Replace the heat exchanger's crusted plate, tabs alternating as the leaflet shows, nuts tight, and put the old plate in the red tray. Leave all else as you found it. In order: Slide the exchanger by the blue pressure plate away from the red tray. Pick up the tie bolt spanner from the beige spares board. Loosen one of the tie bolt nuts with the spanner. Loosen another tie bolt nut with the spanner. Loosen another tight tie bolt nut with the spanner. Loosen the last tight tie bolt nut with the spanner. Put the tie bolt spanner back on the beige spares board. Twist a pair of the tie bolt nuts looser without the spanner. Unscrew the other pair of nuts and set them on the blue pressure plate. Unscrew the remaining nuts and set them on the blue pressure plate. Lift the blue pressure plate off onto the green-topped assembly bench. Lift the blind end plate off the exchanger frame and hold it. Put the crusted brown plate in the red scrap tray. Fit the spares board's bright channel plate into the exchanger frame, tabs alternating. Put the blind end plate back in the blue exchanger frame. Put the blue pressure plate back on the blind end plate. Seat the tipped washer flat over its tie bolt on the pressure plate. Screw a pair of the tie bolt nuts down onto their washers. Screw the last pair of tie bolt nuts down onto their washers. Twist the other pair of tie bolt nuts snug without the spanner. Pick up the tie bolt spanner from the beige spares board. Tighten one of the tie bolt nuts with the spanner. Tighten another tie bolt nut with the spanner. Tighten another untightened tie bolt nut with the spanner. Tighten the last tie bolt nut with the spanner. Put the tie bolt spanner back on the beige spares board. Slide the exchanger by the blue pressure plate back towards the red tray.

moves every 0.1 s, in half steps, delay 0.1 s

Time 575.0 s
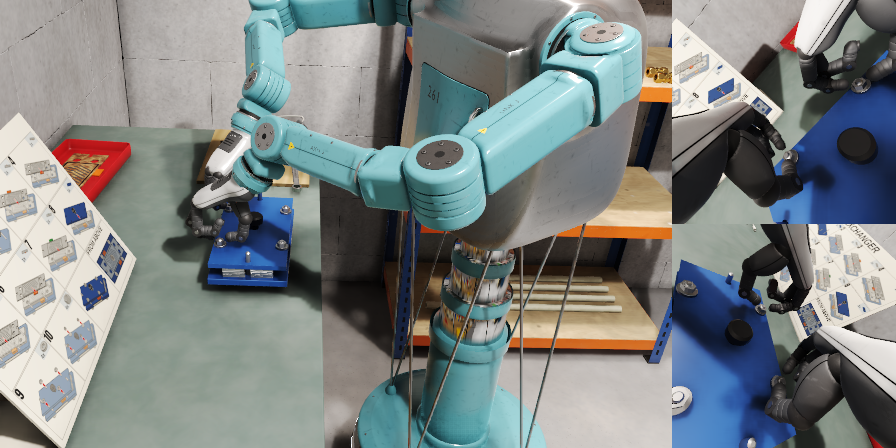C529 R460642519500600500439500420008t518531607i518563608m507544574e473571609 L461642487500600500600500509008t518470607i518437608m506456574e538589441

R499504499500456500500 L503504500500412500500
L503502500500456500500
hold
R500500500500500500500
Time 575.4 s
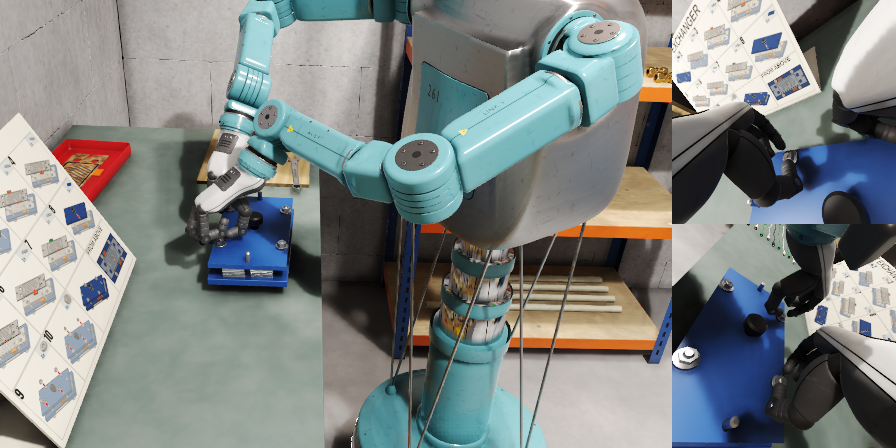C529 R460643519500600500461500408008t518531607i518563608m507544574e472568609 L461643487500600501583500556008t518470607i518437608m506456574e535591449

hold
hold
R500500500500494500500t500503500i500496500 L500500500500502500500t500496500i500504500
R499500499500488500500t500504500i501495500 L500500500500504500500t500495500i500505500
